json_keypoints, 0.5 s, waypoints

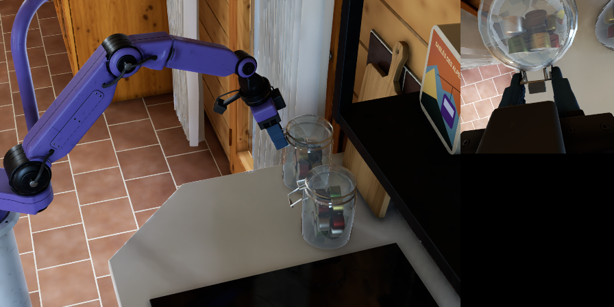R 473 464 135, 30 24 -92, 62 -79 0, 38. Camera 1033 -802 1173, -37 69 -62, 88 47 0
{"arm": {"points": [437.1, 435.2, 245.6, 455.5, 487.2, 135.1, 491.5, 441.4, 134.9]}}

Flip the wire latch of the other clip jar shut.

{"arm": {"points": [438.2, 436.6, 243.6, 451.3, 493.7, 132.5, 497.3, 435.2, 132.7]}}
